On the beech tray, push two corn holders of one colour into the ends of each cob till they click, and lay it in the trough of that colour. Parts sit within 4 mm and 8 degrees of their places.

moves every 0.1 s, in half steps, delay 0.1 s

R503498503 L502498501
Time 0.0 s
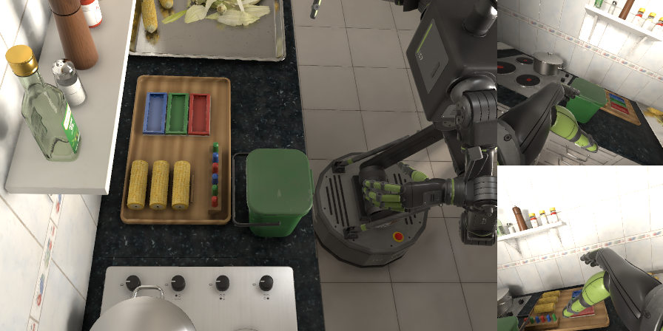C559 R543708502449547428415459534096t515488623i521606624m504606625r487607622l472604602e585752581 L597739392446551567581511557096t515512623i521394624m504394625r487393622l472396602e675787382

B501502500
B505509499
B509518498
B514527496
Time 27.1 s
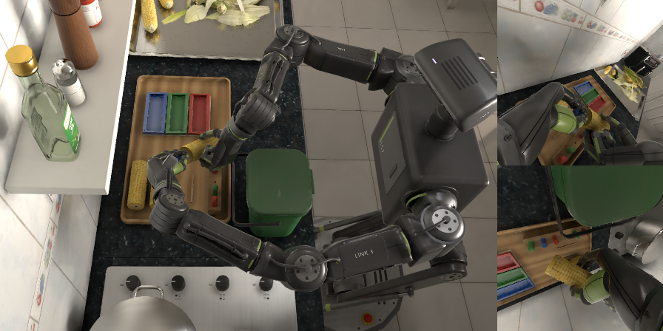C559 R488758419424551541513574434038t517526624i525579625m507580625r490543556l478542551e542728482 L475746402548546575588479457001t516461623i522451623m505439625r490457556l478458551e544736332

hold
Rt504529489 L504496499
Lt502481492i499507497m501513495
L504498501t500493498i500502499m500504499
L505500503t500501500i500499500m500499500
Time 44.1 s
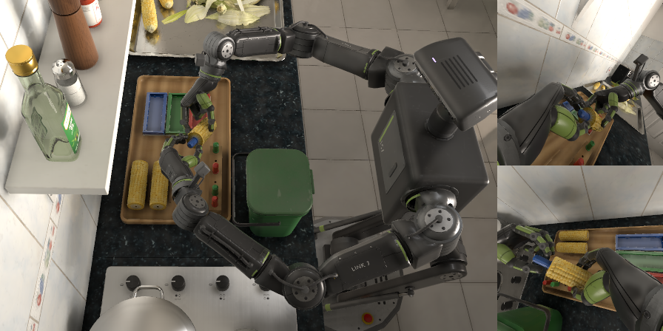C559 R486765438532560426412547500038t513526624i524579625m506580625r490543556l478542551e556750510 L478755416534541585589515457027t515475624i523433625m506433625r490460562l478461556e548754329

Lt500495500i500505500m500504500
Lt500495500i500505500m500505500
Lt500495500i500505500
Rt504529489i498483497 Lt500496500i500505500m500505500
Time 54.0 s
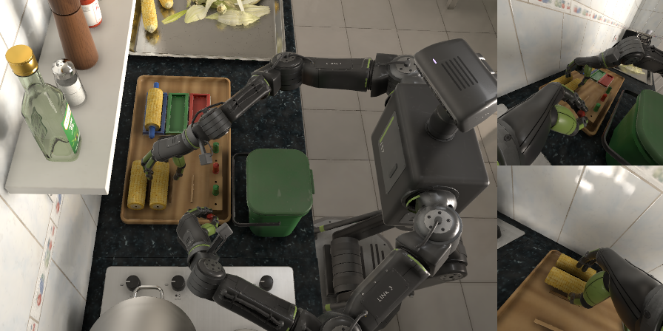C559 R461784412484596479401483497052t515513625i524581626m506580625r490540566l479539559e544751481 L493770374539565564584503445007t515465624i524445625m506441625r490458556l478458551e563752303

R503498503
Lm500511495r500499499
hold
R501502502e499496498
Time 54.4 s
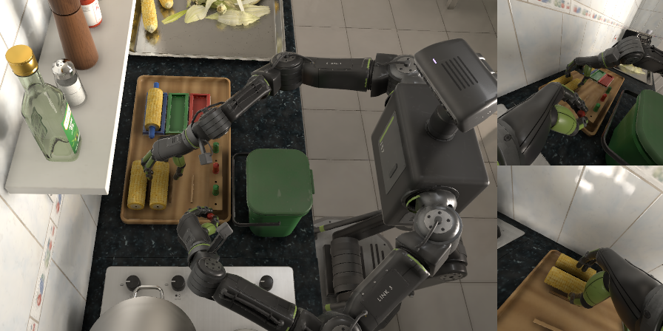C559 R461784412484596479401483497052t515513625i524581626m506580625r490540566l479539559e544751481 L493770374539565564584503445007t515466624i524445625m506441625r490457556l478458551e563752303

R499522502e501504498
R495540505
R495546503
R497536503
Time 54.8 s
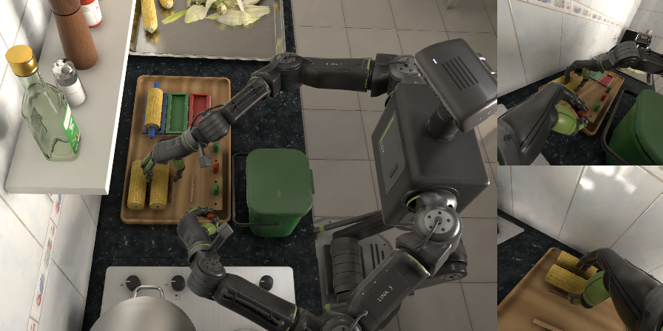C559 R460789412484596479401483497052t515513625i524581626m506580625r490540566l479539559e544752481 L494770374539565564584503445007t515466624i524446625m507441625r490457556l478458551e563752303

R502528501
R507520502t500505500i500495500m500495500
R509516502 Lt501484495i498506498m499511494
R509514504t500505500i500500499m499500500
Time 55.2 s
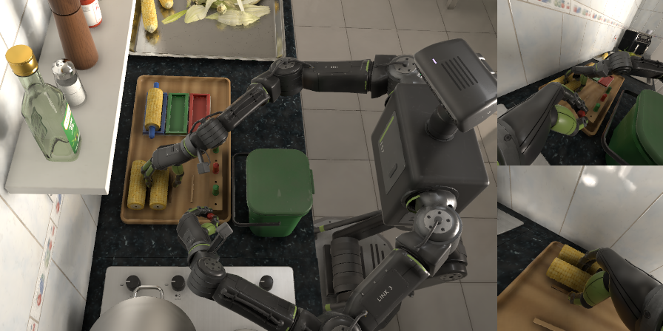C559 R460796412484596479402483497051t515514625i524580626m507580625r490540566l479539559e545756480 L493770374540565564584503445007t515466624i524446625m507441625r490457556l478458551e563752303

R507508502t500505500i500503500m500502500
Rt500504500i500503500
R502498501t500504500
Rt500501499i500499500m500499500
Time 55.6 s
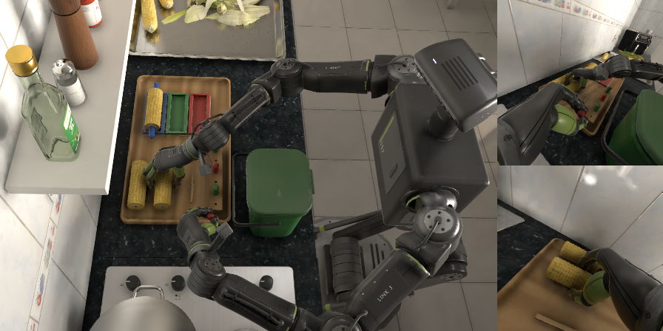C559 R461798412484596479401483497045t515520625i524580625m506580625r490540566l479539559e545757480 L493770374539565564584503445007t515466624i523445625m506441625r490457556l478458551e563752303

Rt501509498i499495500m500495499r500500499l500500499
Rt502520495i499489499m499489498r500500497l500500497
Rt503531490i499484497m499484496l501500497
R502492501t503531490i499484497r500500497
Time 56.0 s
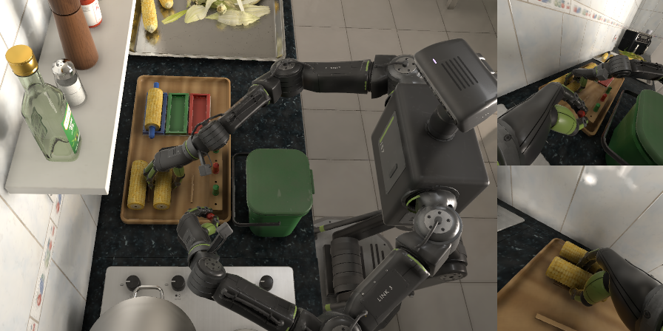C559 R461798412484596479401483497040t515523624i523578625m506578625r490540564l478539558e545757480 L493770374539565564584503445007t515466624i523445625m506441625r490457556l478458551e563752303

R502472501t503531490i499483497m500484496r500500497l501501498
R502454501502496501500t503531489l500500498
R502456501509484504500m500485496r500500497l500500498
R507466502516474506500t503532489i498485497r500500497l500500498
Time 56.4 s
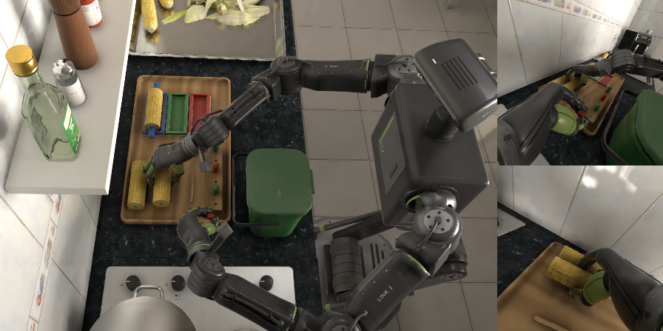C559 R461792412484597480402483495039t515523624i524577625m507577625r490540561l479540555e544755481 L493770374540565564584503445007t515466624i523445625m506441625r490457556l478458551e563752303

R509472502520468507500
R509472502522468507500r500501497l500501498
R511474503520468507500e496472507
R514476505520468507500 Le498492501
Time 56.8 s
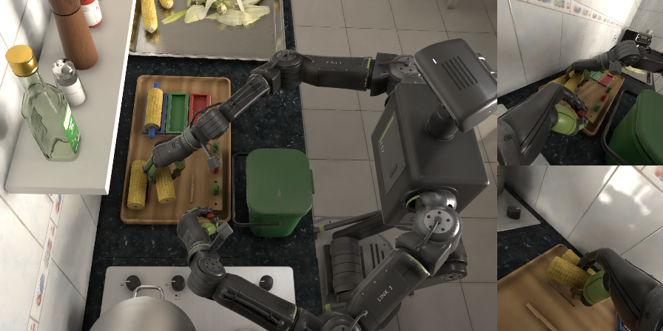C559 R462787412483598491407481470039t515523624i523577625m507577625r490541558l479540553e544750482 L493770374539565564584503445007t515466624i523445625m506441625r490457556l478458551e563752303

R514476507520468507500t502532489r499501499l500501499
R516476504520468507500
R516478506520468507500
R518478506520468505500r500502499 L501496502502500499500
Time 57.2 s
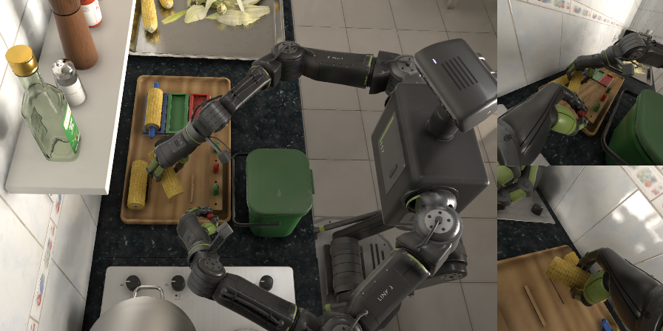C559 R464783413478598502418482445039t515523624i523577625m507577625r490542556l478542551e543745485 L493770374539565564584503445007t515466624i523445625m506441625r490457556l478458551e563750302

R518478506520470505500 L494486508505498497500
R520480505520468507500 L488476511511498495500
R519480508520468507500 L483472513513498495500
R519482508522468507500 L481472513514498492500
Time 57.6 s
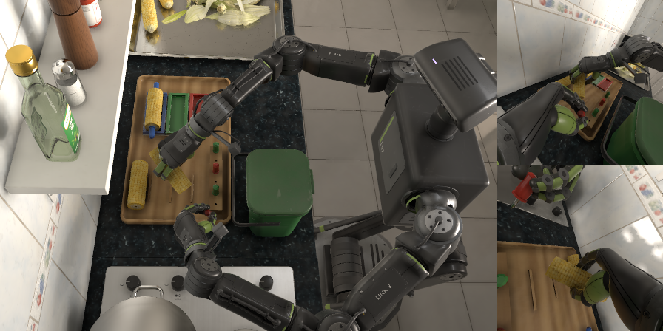C559 R467779415472595510434489425039t515523624i523577625m507577625r490543556l478542551e544742487 L491767376540561568584504446007t515466624i523445625m506441625r490457556l478458551e562751304

R520482505522468507500 L479466516516498492500
R520480507520468507500 L479464514516498492500
R520480507520470505500 L479462514517498494500
R520482507520470505500 L479464514516496492500
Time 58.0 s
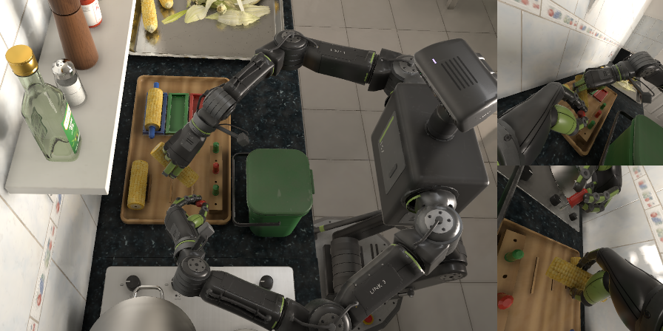C559 R471776416463591518454499411039t515523624i523577625m507577625r490543556l478542551e544738489 L486759378543549576585506448007t515466624i523445625m506441625r490457556l478458551e558751309

R522482507520468507500 L476466512516496492500
R521482509520468507500 L476464512518498491500
R521484509522468507500 L479464514518498491500
R521482509522468507500 L479464516516496492500
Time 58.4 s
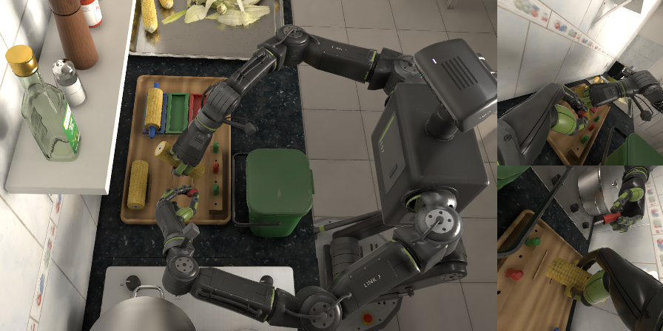C559 R474772417454586522476512404039t515523624i523577625m507577625r490543556l478542551e544735490 L481752381544536582587507450007t515466624i523445625m506441625r490457556l478458551e554750315

R523482508520468505500e501478502 L479464516516496492500
R522482507520468505500 L480464518519498493500
R521482509520470507500 L478468520517498494500
R521484509520470507500 L481472523516498492500
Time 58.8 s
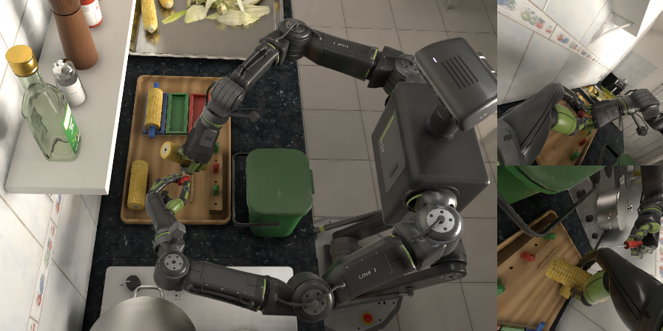C559 R478769419445580523499527404039t515523624i523577625m507577625r490543556l478542551e545731491 L475744384544522587588508453007t515466624i523445625m506441625r490457556l478458551e550749322

R521482509520468507500 L486474524516496492500t500484495i499505498m499512494
R521482509522468507500 L493482527514496492500
R520482507522468505500 L499496527511498495500
R520482507520470505500 L505502528509498496500
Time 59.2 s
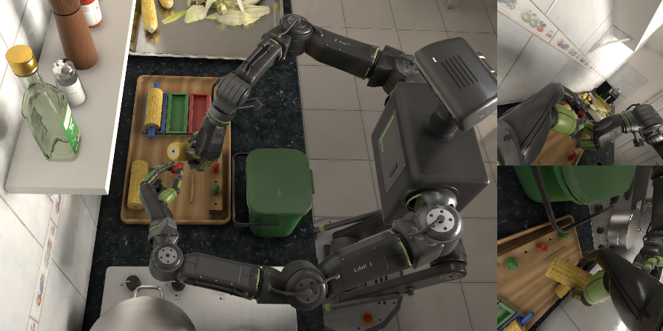C559 R481766420435573521519542411039t515523624i523577625m507577625r490543556l478542551e545728493 L472740389543510590589508456007t515466624i523445625m505441625r490457556l478458551e547749328

R519482508520470507500 L509508525507498496500
R519482510520468507500 L509508520
R519482510520468507500 L511508518502500499500
R517482508520472505500 L510506516
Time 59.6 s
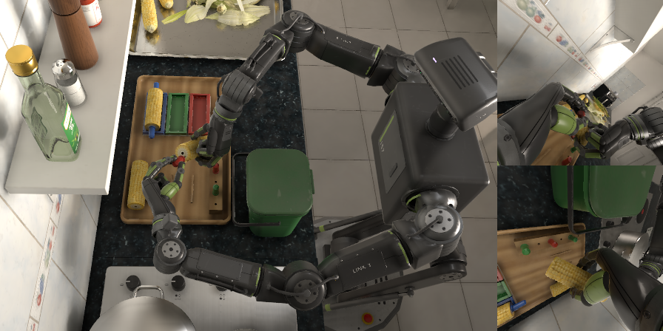C559 R485762422427567515536556425039t515523624i523577625m507577625r490543556l478542551e546726493 L472742394543505590590508457007t515466624i523445625m505441625r490457556l478458551e547753329

R512488505513484503500
L505500503
R502498501500500500500
hold
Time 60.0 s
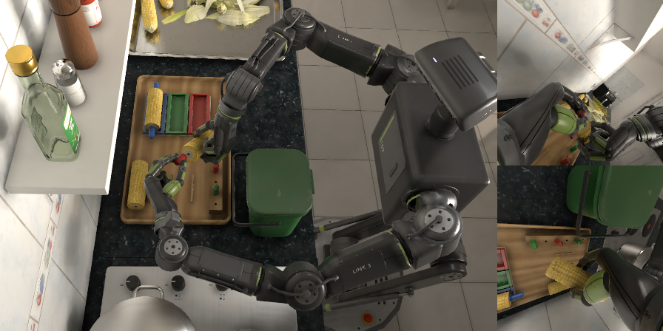C559 R486760422425565512542562434039t515523624i523577625m507577625r490543556l478542551e546724494 L473743396543505590590508457007t515466624i523445625m505441625r490457556l478458551e548754329

hold
hold
L506496500
hold
hold
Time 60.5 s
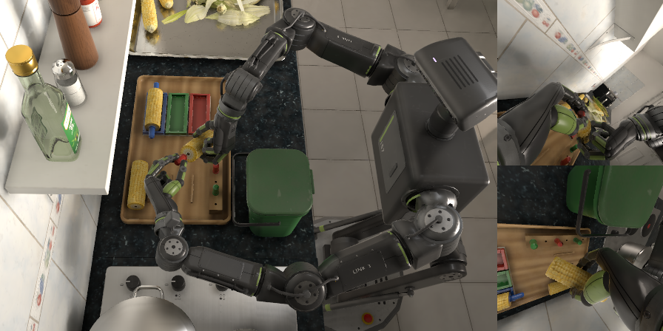C559 R486760422425565512542562434039t515523624i523577625m507577625r490543556l478542551e546724494 L473743396543505590590508457007t515466624i523445625m505441625r490457556l478458551e548754329

hold
L504502501501498502500
L505506503502498501500
L505506505
L506502509
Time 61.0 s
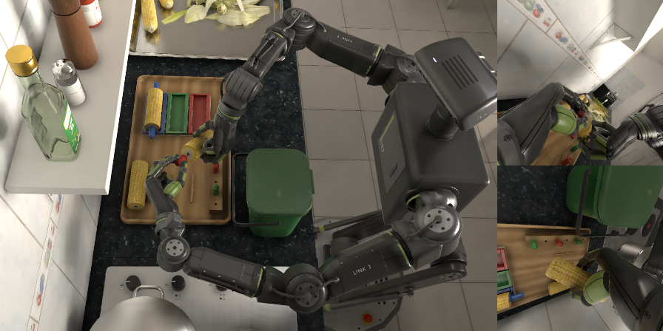C559 R486760422425565512542562434039t515523624i523577625m507577625r490543556l478542551e546724494 L473744396542505591590509458007t515466624i523445625m505441625r490457556l478458551e549756328

L509504510
L509504510
L508504508
L506502509t499484494
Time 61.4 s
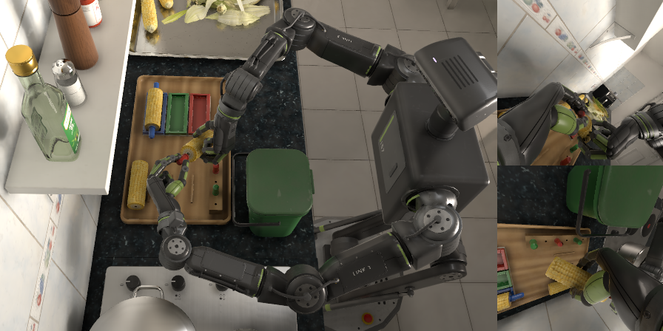C559 R486760422425565512542562434039t515523624i523577625m507577625r490543556l478542551e546724494 L474745397542504591590509458007t515466624i523445625m505441625r490457556l478458551e549757328

hold
hold
Lt499482494i499506498m500513493
Lt500480492i499507497m500514492
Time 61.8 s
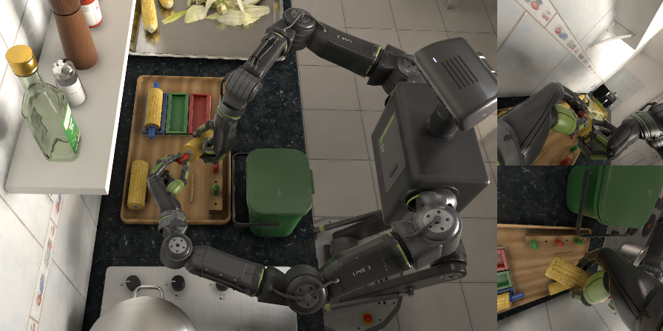C559 R486761423425565512542562434039t515523624i523577625m507577625r490543556l478542551e546724494 L474745398542504591590509458007t515466624i523445625m505441625r490457556l478458551e549758328

Lt500477491i499508497m500515492
L505498505496500501500
L506496507494500502500t499481493i499505498m499514493
L506498509t500479492i498505498m498515492
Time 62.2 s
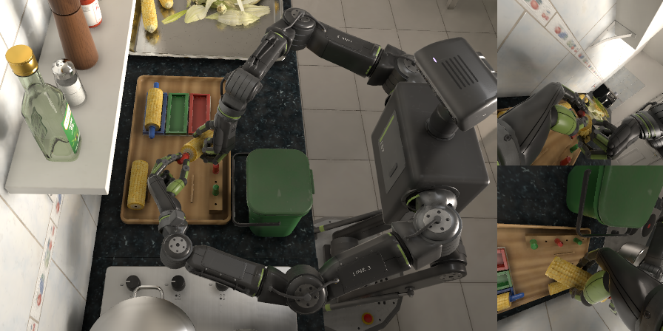C559 R486761423425565512542562434039t515523624i523577625m507577625r490543556l478542551e546724494 L474746398542505591590509458007t515466624i524447625m508441624r490457556l478458551e549757328

L506502509t500477491i498506498m497516492
L506504509
hold
hold
